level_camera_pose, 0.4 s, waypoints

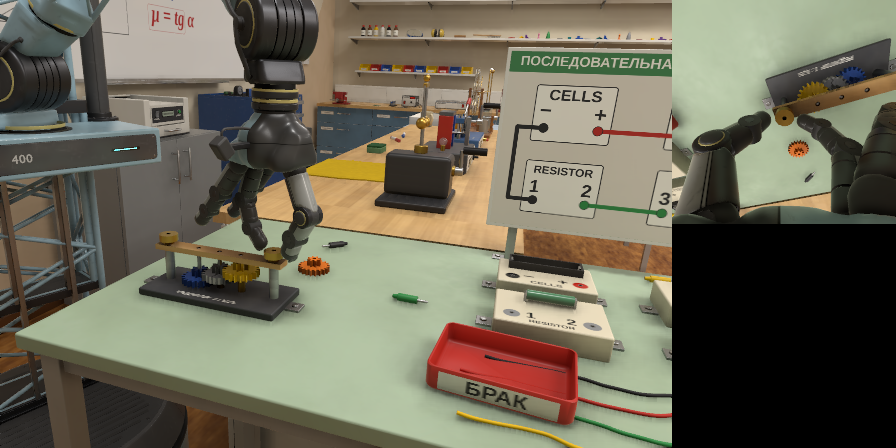R -78 228 659, -1 100 1, -77 -1 64, 35, tips 0 -30 176, 30 123 159, 0 28 178, -30 123 159. Camera 1148, 1 29 96, 100 -3 0
R480557415499600501423499564035t500500500i500500500m500500500r500500500

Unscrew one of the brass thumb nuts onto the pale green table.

R480559415499600501423499564035i500502498r500502498
